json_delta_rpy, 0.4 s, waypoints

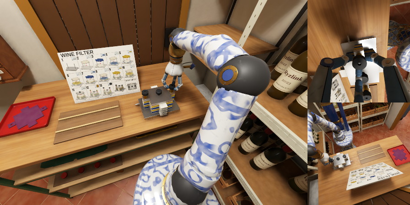R 502 -115 142, -1 0 -100, -79 61 1, 34, tips 0 -25 146, 22 13 147, -22 12 147. Base. Camera 16 129 593, 65 -18 -74, -27 -96 0

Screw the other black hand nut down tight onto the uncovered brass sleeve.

{"arm": {"position": {"x": -0.5, "y": 0.6, "z": -0.1}, "rotation": {"roll": -0.2, "pitch": 0.1, "yaw": 23.2}, "grip": 0.10, "thumb": {"thumb_x": 0.0, "thumb_y": 20.4, "thumb_z": -9.0}, "index": {"index_x": -25.4, "index_y": -15.2, "index_z": -14.8}, "middle": {"middle_x": 25.7, "middle_y": -14.5, "middle_z": -15.5}}, "base": {"forward": 0.0, "left": -0.2, "turn_left": 0.0}}
